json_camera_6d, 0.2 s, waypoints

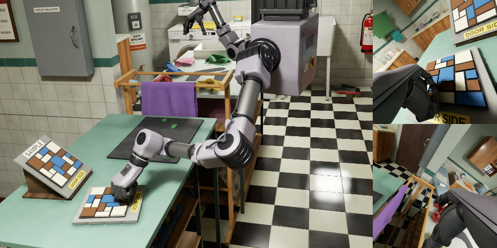R 45 -488 2122, 7 92 39, -87 -13 47, 96, tips 15 -12 123, 26 105 124, 5 106 125, -16 106 122, -40 102 103. L -210 259 1366, 7 92 39, 86 -25 45, 0, tips 16 -40 108, 21 -50 109, 5 -44 69, -11 -41 61, -27 -38 56. Base. Camera 783, -7 -92 -39
{"right": {"position": [0.045, -0.488, 2.122], "rotation": [-0.483, 0.373, -0.793, -0.873, -0.134, 0.469], "gripper": 0.096, "thumb": [0.015, -0.012, 0.123], "index": [0.026, 0.105, 0.124], "middle": [0.005, 0.106, 0.125], "ring": [-0.016, 0.106, 0.122], "little": [-0.040, 0.102, 0.103]}, "left": {"position": [-0.210, 0.259, 1.366], "rotation": [-0.509, -0.302, 0.806, 0.858, -0.249, 0.448], "gripper": 0.000, "thumb": [0.016, -0.040, 0.108], "index": [0.021, -0.050, 0.109], "middle": [0.005, -0.044, 0.069], "ring": [-0.011, -0.041, 0.061], "little": [-0.027, -0.038, 0.056]}, "base": [0.000, 0.000, 0.000]}

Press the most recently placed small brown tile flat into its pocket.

{"right": {"position": [0.045, -0.488, 2.122], "rotation": [-0.483, 0.372, -0.793, -0.873, -0.134, 0.469], "gripper": 0.096, "thumb": [0.015, -0.012, 0.123], "index": [0.026, 0.105, 0.124], "middle": [0.005, 0.106, 0.125], "ring": [-0.016, 0.106, 0.122], "little": [-0.040, 0.102, 0.103]}, "left": {"position": [-0.209, 0.261, 1.367], "rotation": [-0.509, -0.302, 0.806, 0.858, -0.249, 0.448], "gripper": 0.000, "thumb": [0.016, -0.042, 0.107], "index": [0.021, -0.047, 0.108], "middle": [0.005, -0.044, 0.069], "ring": [-0.011, -0.041, 0.061], "little": [-0.027, -0.039, 0.055]}, "base": [0.000, 0.000, 0.000]}
